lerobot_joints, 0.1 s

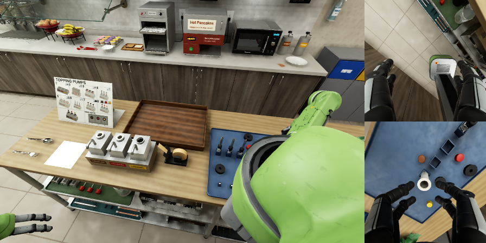R joints 80 37 32 38 129 136 54, 183 -763 182, 0 0 -100, 100 -9 0, 42, tips 19 -29 146, 18 29 147, -18 29 147, -18 -29 147. L joints 17 -19 84 50 64 -153 137, 469 317 190, 0 0 -100, 0 -100 0, 126, tips 18 74 147, 18 -74 147, -18 -74 147, -18 74 147. Torso joints 838. Base. Head -35 45. Camera 99 -49 807, 58 -40 -71, -57 -82 0
{"right_j1.pos": 79.7, "right_j2.pos": 36.6, "right_j3.pos": 32.3, "right_j4.pos": 37.7, "right_j5.pos": 128.9, "right_j6.pos": 135.8, "right_j7.pos": 54.4, "right_grip.pos": 33, "right_thumb_x.pos": 18.8, "right_thumb_y.pos": -29.0, "right_thumb_z.pos": 146.5, "right_index_x.pos": 18.4, "right_index_y.pos": 29.2, "right_index_z.pos": 146.8, "right_middle_x.pos": -18.4, "right_middle_y.pos": 29.2, "right_middle_z.pos": 146.7, "right_ring_x.pos": -18.4, "right_ring_y.pos": -29.1, "right_ring_z.pos": 146.6, "left_j1.pos": 17.3, "left_j2.pos": -18.8, "left_j3.pos": 83.7, "left_j4.pos": 49.9, "left_j5.pos": 64.2, "left_j6.pos": -152.9, "left_j7.pos": 136.9, "left_grip.pos": 100, "left_thumb_x.pos": 18.4, "left_thumb_y.pos": 74.0, "left_thumb_z.pos": 146.6, "left_index_x.pos": 18.4, "left_index_y.pos": -74.1, "left_index_z.pos": 146.5, "left_middle_x.pos": -18.4, "left_middle_y.pos": -74.1, "left_middle_z.pos": 146.5, "left_ring_x.pos": -18.4, "left_ring_y.pos": 74.1, "left_ring_z.pos": 146.5, "t1.pos": 838.1, "forward.pos": 0.0, "left.pos": 0.0, "turn_left.pos": 0.0, "pan.pos": -35.0, "tilt.pos": 45.0}

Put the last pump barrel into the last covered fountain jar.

{"right_j1.pos": 79.7, "right_j2.pos": 36.7, "right_j3.pos": 31.4, "right_j4.pos": 37.9, "right_j5.pos": 129.6, "right_j6.pos": 134.8, "right_j7.pos": 55.0, "right_grip.pos": 34, "right_thumb_x.pos": 18.8, "right_thumb_y.pos": -29.1, "right_thumb_z.pos": 146.4, "right_index_x.pos": 18.4, "right_index_y.pos": 29.3, "right_index_z.pos": 146.8, "right_middle_x.pos": -18.4, "right_middle_y.pos": 29.1, "right_middle_z.pos": 146.7, "right_ring_x.pos": -18.4, "right_ring_y.pos": -29.2, "right_ring_z.pos": 146.6, "left_j1.pos": 17.3, "left_j2.pos": -18.7, "left_j3.pos": 83.6, "left_j4.pos": 49.8, "left_j5.pos": 64.2, "left_j6.pos": -152.9, "left_j7.pos": 136.9, "left_grip.pos": 100, "left_thumb_x.pos": 18.4, "left_thumb_y.pos": 74.0, "left_thumb_z.pos": 146.6, "left_index_x.pos": 18.4, "left_index_y.pos": -74.1, "left_index_z.pos": 146.5, "left_middle_x.pos": -18.4, "left_middle_y.pos": -74.1, "left_middle_z.pos": 146.5, "left_ring_x.pos": -18.4, "left_ring_y.pos": 74.1, "left_ring_z.pos": 146.5, "t1.pos": 838.0, "forward.pos": 0.1, "left.pos": 0.0, "turn_left.pos": 0.0, "pan.pos": -35.0, "tilt.pos": 45.0}
